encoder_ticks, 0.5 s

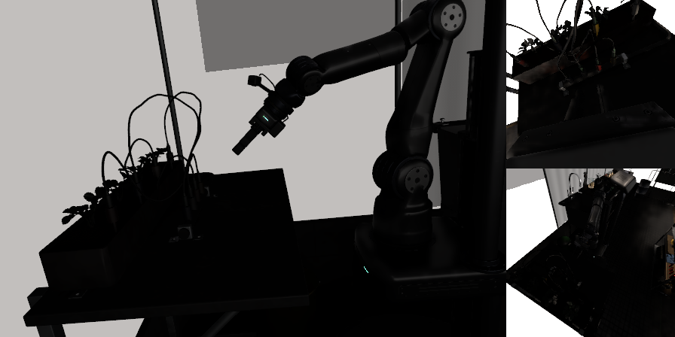R joints -15 -9 109 -28 38 39, 455 36 173, 73 -11 -67, -15 -99 0, 27. Torso joints 341. Base. Camera 379 865 348, 6 -96 -27, -99 -3 -11
1881,1948,3288,1726,2481,2495,27,341,0,0,2048

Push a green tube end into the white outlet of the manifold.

1888,1936,3284,1739,2492,2476,27,341,0,0,2048
